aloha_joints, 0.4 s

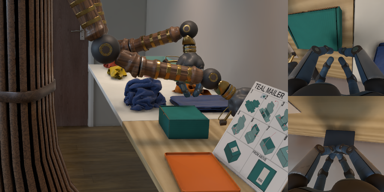R joints -3 22 -9 60 -15 -26 -34, 919 -137 890, 83 3 -56, 29 83 48, 5, tips 0 -14 179, 14 -1 181, 0 11 178, -10 0 178. L joints 0 8 -10 101 13 -102 -22, 615 105 938, 10 -21 -97, -81 55 -20, 29, tips 0 24 179, 25 0 178, 0 -24 179, -25 0 179. Torso joints 575. Base. Camera 615 -1854 1323, -10 97 -20, 99 11 3
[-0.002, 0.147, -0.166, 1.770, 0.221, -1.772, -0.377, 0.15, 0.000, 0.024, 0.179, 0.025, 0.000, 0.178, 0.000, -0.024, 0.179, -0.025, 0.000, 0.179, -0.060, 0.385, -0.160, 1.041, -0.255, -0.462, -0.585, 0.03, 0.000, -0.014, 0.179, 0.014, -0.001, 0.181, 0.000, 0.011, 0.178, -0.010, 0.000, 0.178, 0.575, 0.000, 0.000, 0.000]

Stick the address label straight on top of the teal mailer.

[-0.002, 0.146, -0.166, 1.769, 0.221, -1.773, -0.376, 0.15, 0.000, 0.025, 0.178, 0.025, 0.000, 0.179, 0.000, -0.024, 0.179, -0.025, 0.000, 0.179, -0.028, 0.321, -0.179, 1.228, -0.196, -0.576, -0.658, 0.00, 0.000, -0.005, 0.175, -0.003, 0.000, 0.171, 0.000, -0.001, 0.172, 0.002, -0.001, 0.172, 0.575, 0.000, 0.000, -0.001]
